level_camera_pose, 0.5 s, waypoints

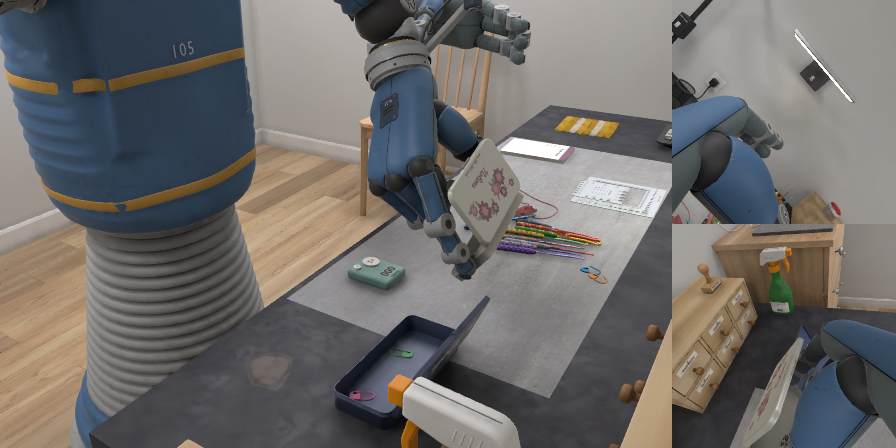R 178 364 737, 61 78 -12, -50 26 -83, 84, tips 27 0 199, 26 147 200, 11 72 101, -19 69 90. L 226 194 1155, -1 13 -99, -100 4 1, 154, tips 26 17 196, 37 -167 199, 7 -168 200, -22 -169 194. Camera 524, -1 44 90, 100 2 0
R544591434561578488450526417084t500500500i500500500m500500500r500500500 L556549539499513401400504501154t500500500i500500500m500500500r500500500

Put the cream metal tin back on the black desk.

R555591440545589499477510403068t499513501i502487501 L556549539499514401400504501154
